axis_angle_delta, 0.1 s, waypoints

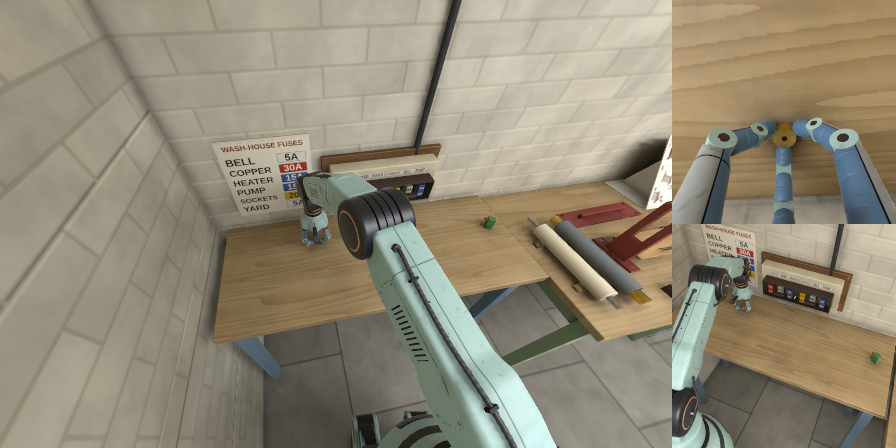R 600 256 836, 0 0 -100, 44 90 0, 22, tips 0 -19 147, 17 10 147, -17 9 148. Base. Head -3 48. Camera 50 207 1535, 67 -3 -75, -4 -100 0

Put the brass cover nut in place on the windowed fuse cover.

position: 0.0 0.0 0.0; rotation: 0.16 -0.31 -0.94 0.5; gripper: 0.7; thumb: 0.0 0.6 -0.3; index: -0.5 -0.3 -0.3; middle: 0.5 -0.3 -0.4
base: 0.0 0.0 0.0
